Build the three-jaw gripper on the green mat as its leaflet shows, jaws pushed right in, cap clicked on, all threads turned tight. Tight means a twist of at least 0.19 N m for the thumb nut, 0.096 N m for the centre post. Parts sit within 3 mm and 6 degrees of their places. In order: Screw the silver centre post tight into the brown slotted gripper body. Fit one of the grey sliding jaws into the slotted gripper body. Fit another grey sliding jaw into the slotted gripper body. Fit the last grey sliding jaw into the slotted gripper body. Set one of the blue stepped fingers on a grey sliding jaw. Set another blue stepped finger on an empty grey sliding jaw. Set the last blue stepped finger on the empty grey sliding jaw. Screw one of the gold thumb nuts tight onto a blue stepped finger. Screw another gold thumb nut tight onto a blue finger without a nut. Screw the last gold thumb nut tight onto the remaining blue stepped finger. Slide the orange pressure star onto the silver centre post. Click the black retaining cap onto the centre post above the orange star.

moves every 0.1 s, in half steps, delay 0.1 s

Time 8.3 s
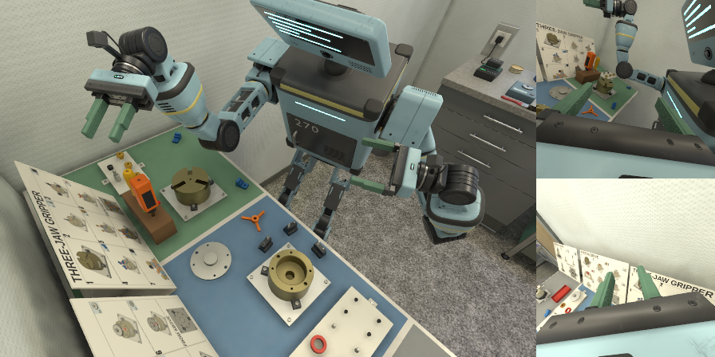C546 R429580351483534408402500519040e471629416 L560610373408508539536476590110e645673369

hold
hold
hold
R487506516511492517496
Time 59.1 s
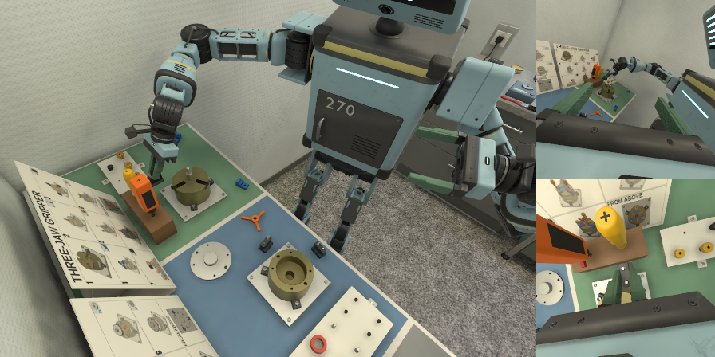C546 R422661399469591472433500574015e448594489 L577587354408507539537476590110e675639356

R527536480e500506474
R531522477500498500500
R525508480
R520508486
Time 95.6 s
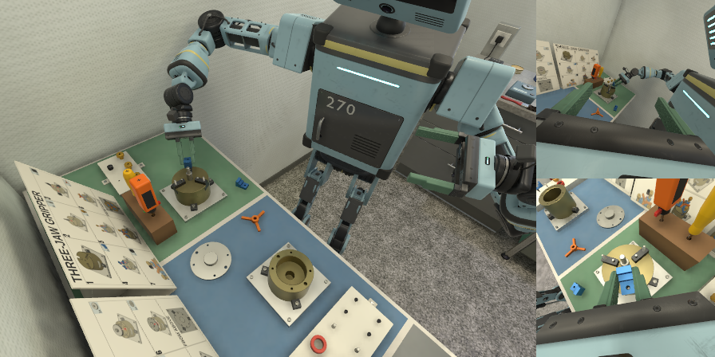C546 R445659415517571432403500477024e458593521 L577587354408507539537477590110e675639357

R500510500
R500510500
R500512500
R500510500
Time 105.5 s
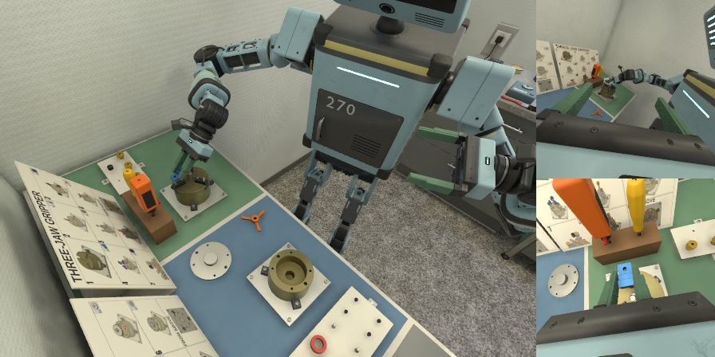C546 R439657401450572453432500573024e455615503 L577587354408507539537477590110e675639357

R495510504
R495510504500502503500
R497510503
R498510501
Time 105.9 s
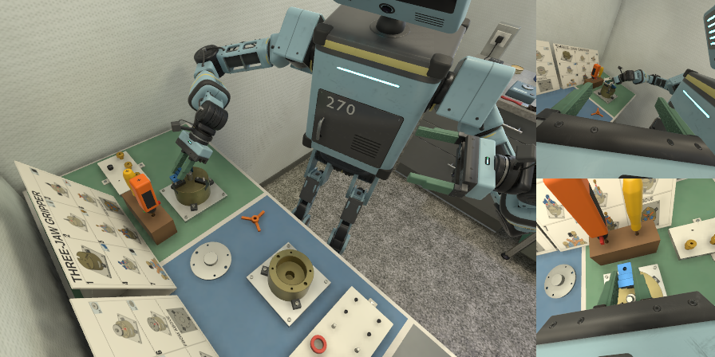C546 R438659402449572453432500573024e455616503 L577587354408507539537477590110e675639357

R498510501
R500510500
R500510500
R500510500
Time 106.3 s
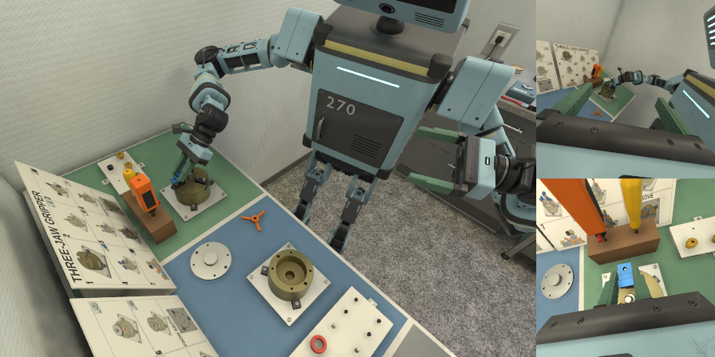C546 R438662402449572453432500573024e455616503 L577587354408507539537477590110e675639357

R500512500
R500512500
R500510500
R500510500
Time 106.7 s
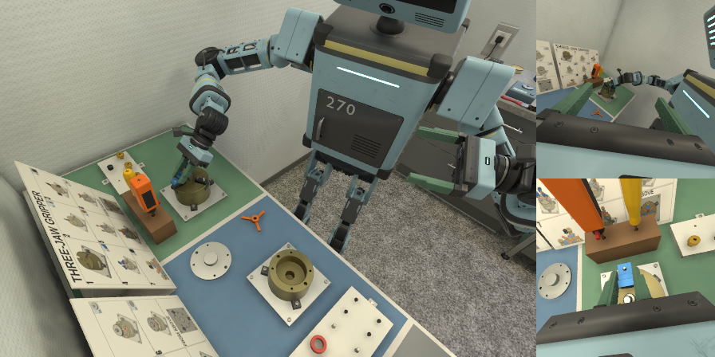C546 R438664402449572453432500574024e455617503 L577587354408507539537477590110e675639357

R500510500
R501514502502500499500
R501518502
R499500498500500500500
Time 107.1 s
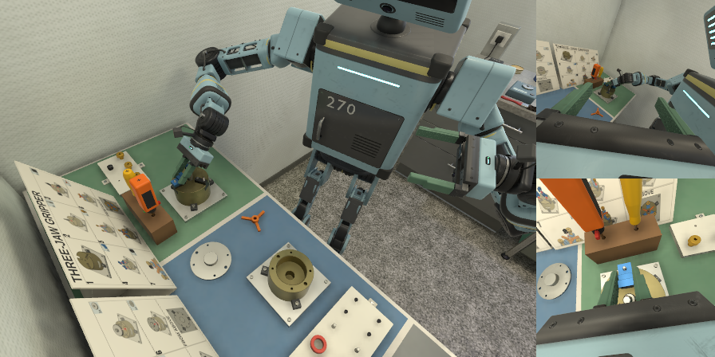C546 R438664402448571453432500574024e456618503 L577587354408507539537477590110e675639357

R500502500502500499500
hold
hold
hold
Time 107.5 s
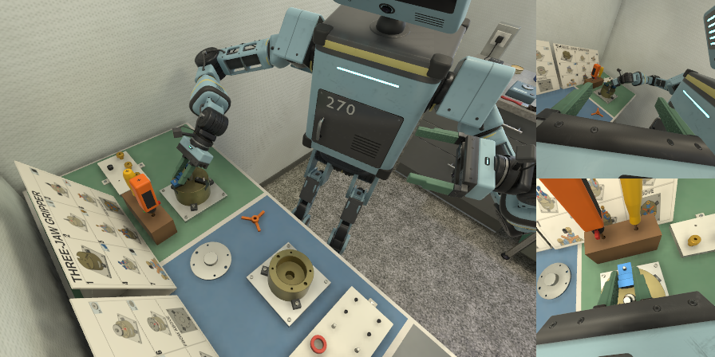C546 R438664402448572453432500574024e456618503 L577587354408507539537476590110e675639357

hold
R500502500500500500510
R501502502502500499508
hold
hold
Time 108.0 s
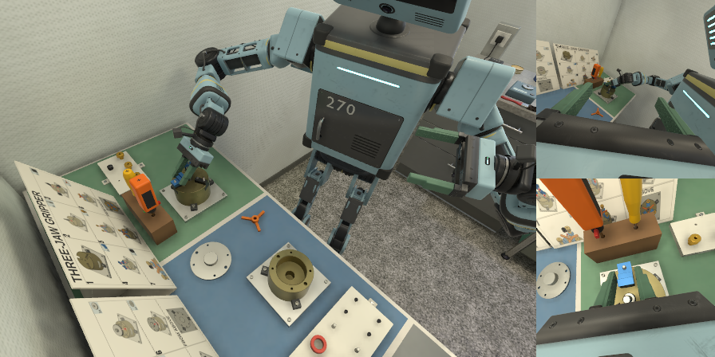C546 R438665402449572453432499574032e456618503 L577587354408507539537477590110e675639357

R499494498 L501502494499498498460
R499478498 L501512470498488491460
R502456499 L503524441497478484460
R505432496499498498500 L505542415496468480460
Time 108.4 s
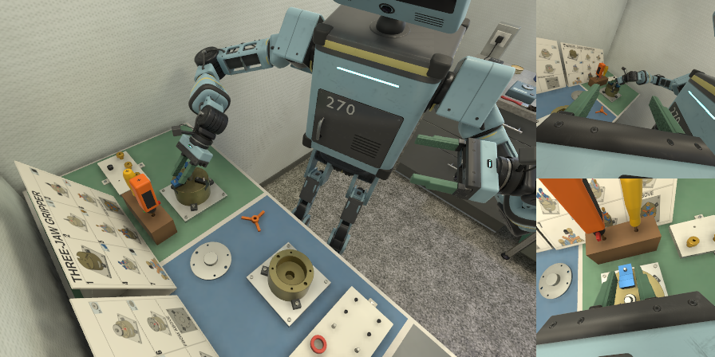C546 R438662402449572453432499574032e455617503 L577589350407512534530476592080e676638356

R507414489497496500500 L508558400495462475469
R515402480498492501500 L509572394493460472500
R522398474500490500500 L509578394494460474500
R532400463499486498500 L508584397495458475500
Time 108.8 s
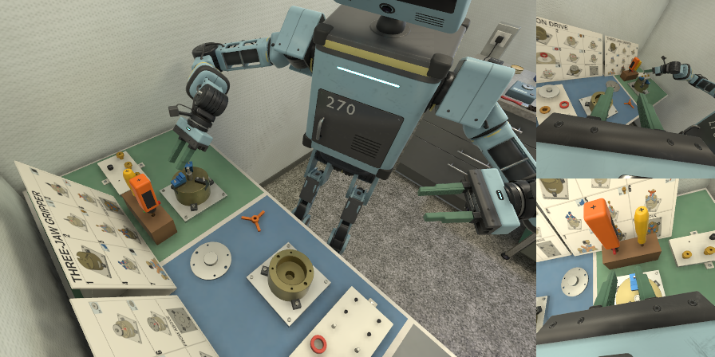C546 R441643399451571450429500571032e453612502 L579601329405530507500477597042e684631357

R537402454497482500500 L511588400494460477500
R545408447498478501500 L512590407492462478500e504500505
R551414442497476503500 L511594410493464479500
R556424436494474502500 L509598417495466481500
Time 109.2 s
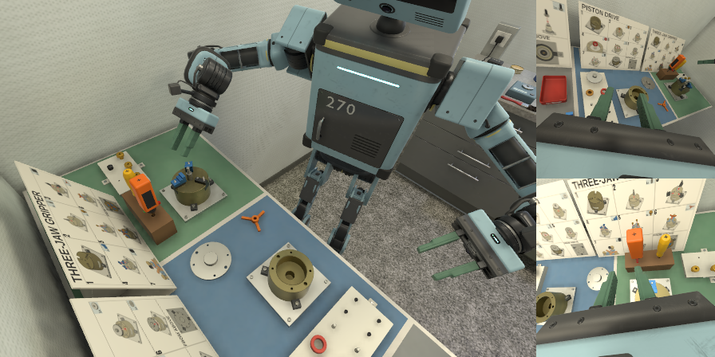C546 R449622389458571443420501560032e451611491 L582620308413545479469484594042e687629358

R560430432494472502500 L509602423496468483500
R563436429494472502500 L509604430494470484500
R563444429493472504500 L509608438494472487500
R556462438493474504500 L508612447495476488500
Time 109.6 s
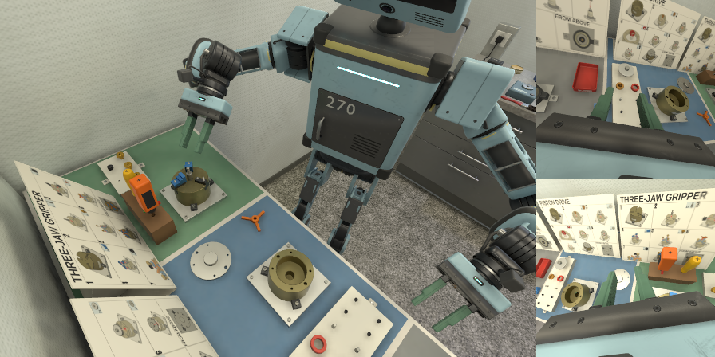C546 R462608375470567433409501542032e451609474 L584642291426554458447493585042e684634359

R543476451495480504500 L506612456497480490500
R527488473497488503500 L503612466496484493500
L502608475498488494500
L500588484497492497500
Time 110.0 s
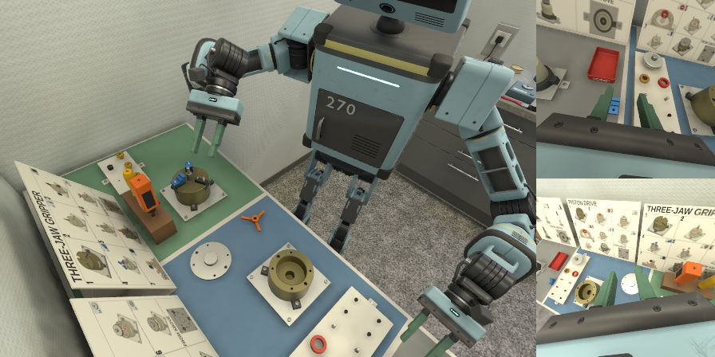C546 R470603366477565427405500530032e452608463 L586666282436557448436499577042e677643362

L501568492
L502548496500498500500
L500530497500498500500
L499514498
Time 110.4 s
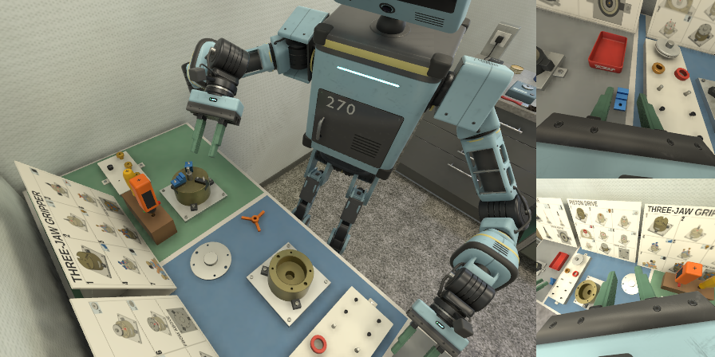C546 R470603366477564427405500530032e452608463 L586679280438557446434500575042e674648365

hold
hold
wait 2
L494508492502498499500
L486518486
